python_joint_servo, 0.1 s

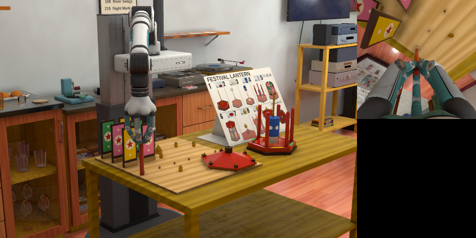R joints 39 72 43 0 66 -23, 628 -464 140, 0 0 -100, 96 -29 0, 11, tips 0 -13 147, 12 -4 148, 8 11 148, -9 12 148, -13 -4 148. Torso joints 801. Base. Camera 1925 -1450 605, -73 65 -24, 67 75 0
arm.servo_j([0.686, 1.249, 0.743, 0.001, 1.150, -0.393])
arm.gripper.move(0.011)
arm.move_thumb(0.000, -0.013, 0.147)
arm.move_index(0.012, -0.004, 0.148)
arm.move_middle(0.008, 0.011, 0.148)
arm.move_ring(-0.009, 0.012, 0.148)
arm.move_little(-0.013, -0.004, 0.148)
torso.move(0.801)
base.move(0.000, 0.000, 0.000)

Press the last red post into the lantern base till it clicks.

arm.gripper.move(0.006)
arm.move_thumb(0.000, 0.007, 0.134)
arm.move_index(-0.016, 0.005, 0.126)
arm.move_middle(-0.010, -0.013, 0.126)
arm.move_ring(0.008, -0.011, 0.127)
arm.move_little(0.014, 0.004, 0.126)
